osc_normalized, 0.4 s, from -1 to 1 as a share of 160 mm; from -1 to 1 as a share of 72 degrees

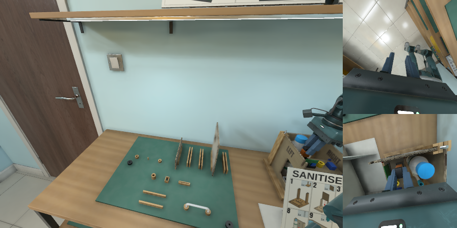R 287 -695 214, 11 17 -98, 83 -56 0, 16. L 308 350 376, 0 0 -100, 0 -100 0, 31. Base. Head -24 30. Camera 112 -37 621, 79 -35 -50, -41 -91 0

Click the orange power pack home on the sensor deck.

[0.000, -0.001, -0.048, 0.000, 0.000, -0.011, 1.00, 0.000, 0.000, 0.000, 0.000, 0.000, 0.000, 0.44, 0.000, 0.000, 0.000, 0.000, 0.000]
